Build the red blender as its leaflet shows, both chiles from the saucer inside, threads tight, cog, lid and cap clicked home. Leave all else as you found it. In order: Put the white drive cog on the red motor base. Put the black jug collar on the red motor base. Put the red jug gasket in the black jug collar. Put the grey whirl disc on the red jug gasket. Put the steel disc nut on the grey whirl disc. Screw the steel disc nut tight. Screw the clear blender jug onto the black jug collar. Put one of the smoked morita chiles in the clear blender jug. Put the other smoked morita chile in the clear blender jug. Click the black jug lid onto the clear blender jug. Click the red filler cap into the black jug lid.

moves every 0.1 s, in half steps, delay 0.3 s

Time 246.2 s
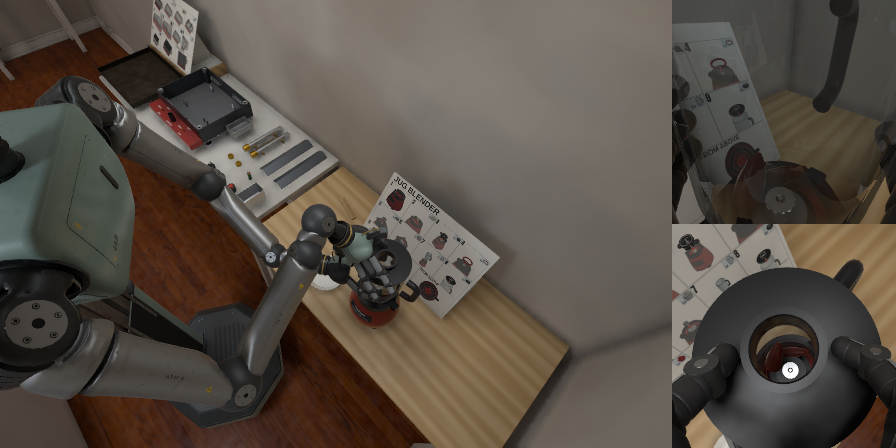C558 R529699344568573498497501400061t500460645i523599632m500539646r477603629e449687271 L528729344598501479479500402119t500571645i523433646m500434647r477435647e406697404

R500550500
R500542500
R500534500
R500526500
R500518500m500497502
R500510500
R500504503m500498501
R500496503
R500488500t500498500m500499500
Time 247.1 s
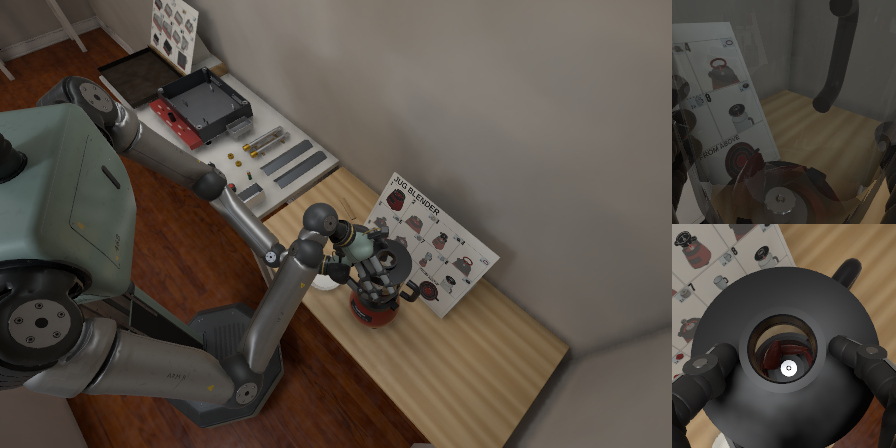C558 R529699344567574498497500400060t500459645i523599632m500537648r477603629e449687272 L528729344598501479479500402119t500571645i523433646m500434647r477435647e406697404

R497478500t500502500m500500499
R497474500t500504499m500502498
R497476500t500504499
R497486500
Rt500502500
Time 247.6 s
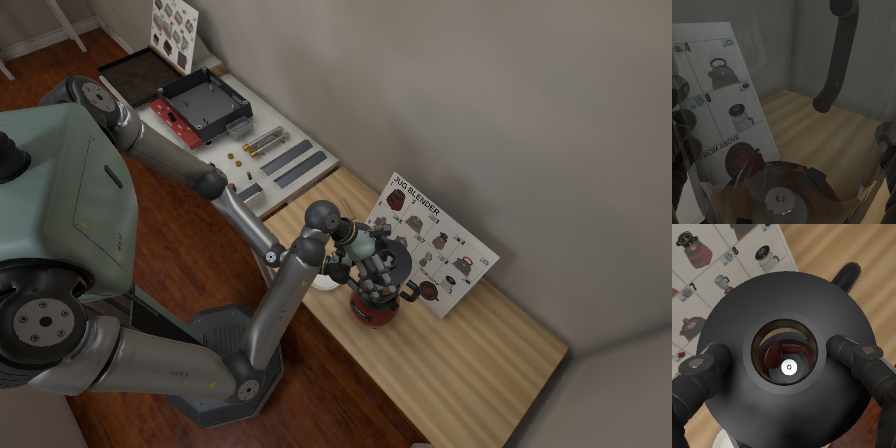C558 R529697345566575498497500400063t500455646i523599632m500536648r477603629e448688273 L528729344598501479479500402119t500571645i523433646m500434647r477435647e406697405

hold
hold
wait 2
R500502500
hold
hold
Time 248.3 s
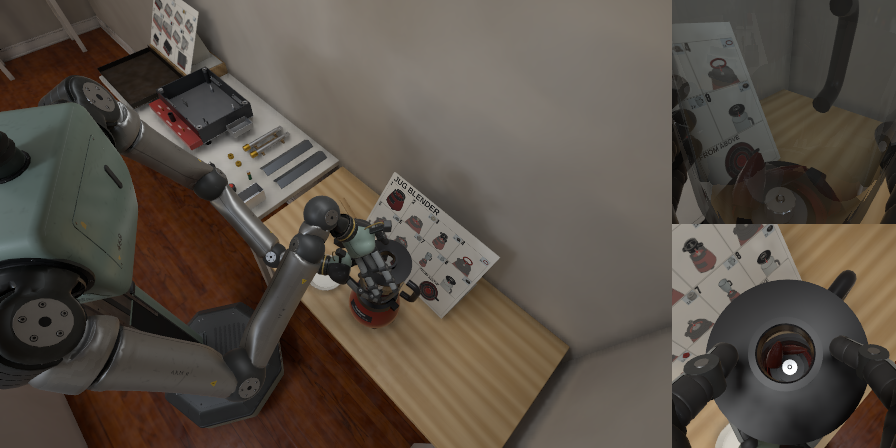C558 R529694344566575498497500400060t500460645i523599632m500538647r477603629e449687274 L528729344598501479479500402119t500571645i523433646m500434647r477435647e406697405

hold
R497510500
R497518500
R500522500502498499500
R500518500
R497512500
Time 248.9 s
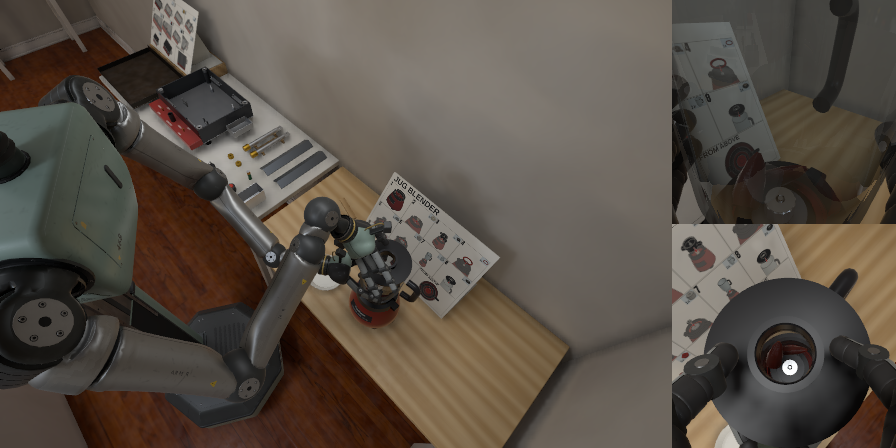C558 R529695344566575498497500400060t500460645i523599632m500538647r477603629e449687274 L528729344598501479479500402119t500571645i523433646m500434647r477435647e406697405

R497508500
hold
hold
R498500501t500502500i500503497m500498500
Rt500505500m500495500
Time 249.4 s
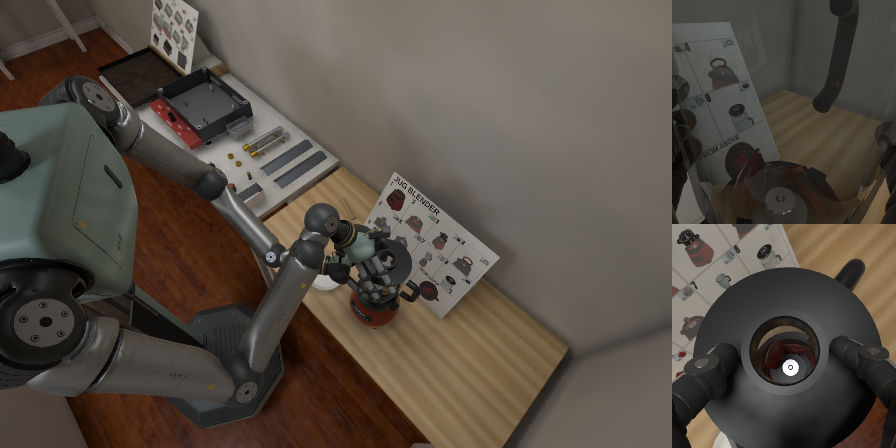C558 R530699344566575499498501400060t500460645i523599632m500538646r477603629e448688272 L528729344598501479479500402119t500571645i523433646m500434647r477435647e406697405

Rt500508500m500491500
Rt500505500m500495500
Rt500505500m500501500
Rt500505499m500492499r500499501
Rt500515497i500501499m500475494r500495504
Rt500525493i500498502m500461486r500494505
Rt500528491i500495504m500458483r500494505
Rt500529490i500495504m500457482r500494505
Ri500495504r500494505
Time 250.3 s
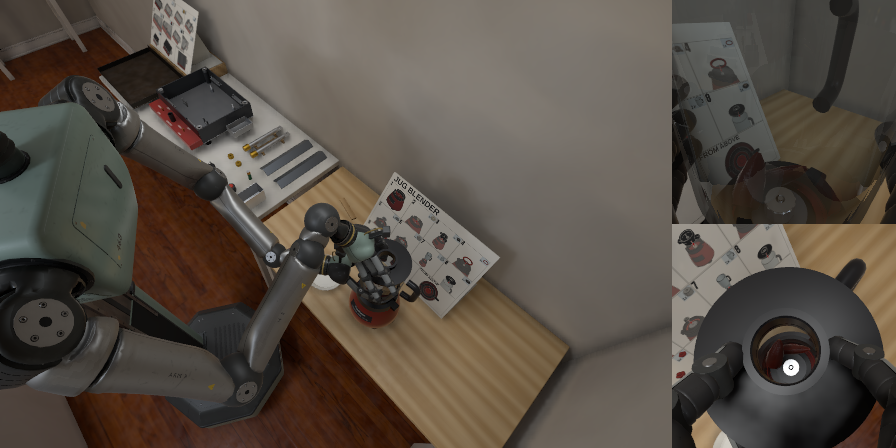C558 R530699345566575499498501400050t500466645i523598633m500534647r477601630e448688272 L528729344598501479479500402119t500571645i523433646m500434647r477435647e406697405

Ri500496503r500493505
Ri500497502r500493504
hold
Ri500498501r500495503
Rt500528491i500498501r500493504
